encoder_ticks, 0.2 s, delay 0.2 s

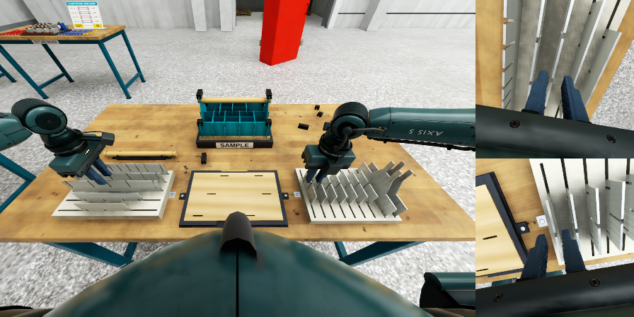R joints 100 56 -112 118 -92 75 -119, 397 -232 98, 0 0 -100, 0 -100 0, 20. L joints 69 79 -74 109 85 -87 -60, 395 399 109, 0 0 -100, -100 0 0, 20. Torso joints 442. Base. Head 0 48. Camera 108 0 508, 67 0 -74, 0 -100 0
3185,2687,775,3387,1007,2902,690,20,2837,2948,1203,3288,3015,1058,1363,20,442,0,0,2048,2047,2594

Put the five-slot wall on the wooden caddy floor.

3186,2687,775,3388,1007,2902,691,20,2802,2941,1187,3283,2990,1104,1367,20,442,0,0,2048,2047,2594
